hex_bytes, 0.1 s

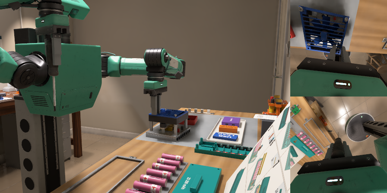R -259 5 710, -1 100 0, -71 -1 70, 29. L 40 205 955, 0 100 0, -50 0 -87, 18. Base. Camera 309, 0 15 99, 100 1 0

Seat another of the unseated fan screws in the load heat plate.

800800800800800800FFF800800800800800800FEE800800800
